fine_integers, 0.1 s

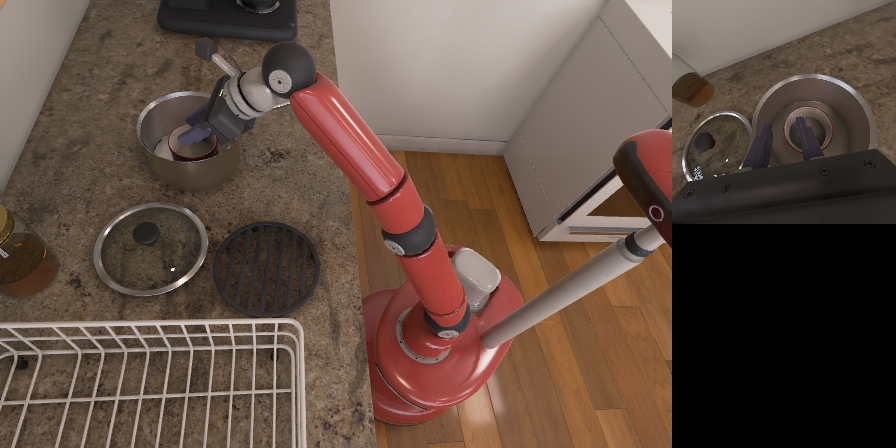R 337 -545 1028, 42 -59 -69, -81 -58 0, 33. Camera 606 -81 1556, -49 -26 -83, -65 75 15
33743,-54488,102823,23078,-11904,9942,3335

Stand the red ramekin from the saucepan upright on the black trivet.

33857,-54394,102046,23360,-11903,9647,2000
